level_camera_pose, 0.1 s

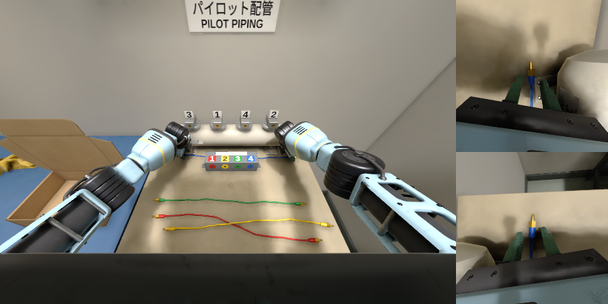R 325 593 521, 41 90 14, 23 4 -97, 36. L -228 590 537, -12 94 31, 28 -27 92, 35. Base. Head 0 47. Camera 611, 0 73 68, 100 0 0
R581648380541590514523504403036 L443648384488594531528473592035 B500500500 E500500

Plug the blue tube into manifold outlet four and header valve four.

R581649380541590514523505403036 L443648384489594531528473592036
